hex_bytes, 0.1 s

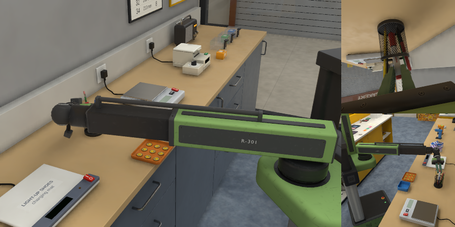R -331 651 1324, 9 36 93, -100 7 7, 16. Camera 785, 0 46 89, 100 0 0

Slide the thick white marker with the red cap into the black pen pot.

80E80480B7EE80D806FFF
